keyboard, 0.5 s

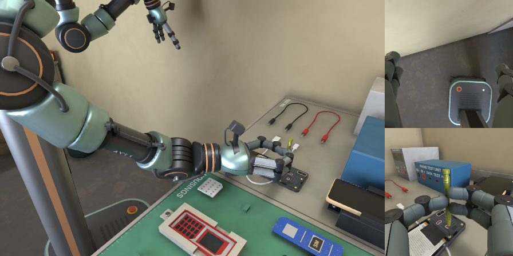R 201 318 429, 100 0 8, 8 -2 -100, 0, tips 0 -10 130, 12 6 131, -12 7 131. L -98 238 1098, 31 93 20, 54 0 -84, 126, tips 0 75 145, 12 -74 147, -12 -74 147. Base. Camera 398, 0 51 86, 100 0 0

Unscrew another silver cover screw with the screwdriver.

R> w2 q24
